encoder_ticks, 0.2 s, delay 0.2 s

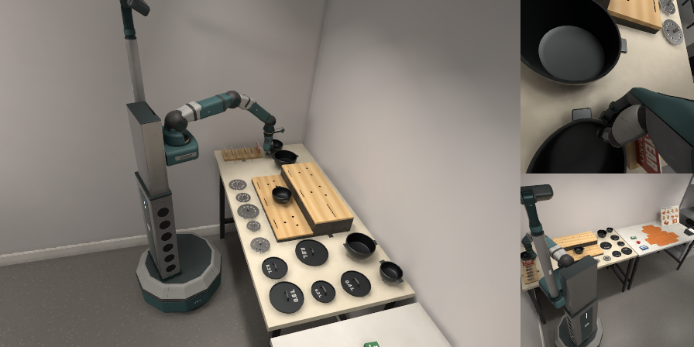R joints -5 75 55 52 155, 719 57 34, 50 29 -82, -72 -40 -58, 1, tips 16 38 123, 25 54 126, 6 55 125. Torso joints 753. Base. Camera -432 -1439 1151, 48 67 -57, 84 -54 7
1992,2898,2678,2639,3816,1,16,38,123,25,54,126,6,55,125,753,0,0,2048

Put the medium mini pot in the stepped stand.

1992,2888,2690,2634,3816,0,17,50,119,21,44,122,6,47,121,753,0,0,2048
